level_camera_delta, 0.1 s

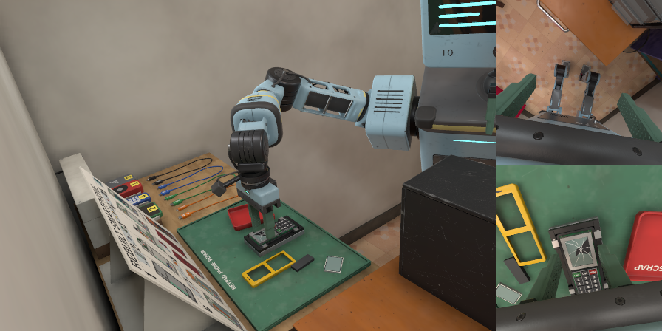R -45 533 730, 0 100 -1, -52 1 85, 50. L 475 334 660, 0 100 0, -88 0 48, 110. Base. Camera 1427, -7 45 89, 99 15 0

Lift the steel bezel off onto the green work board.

R500505500500500500500 L500500500
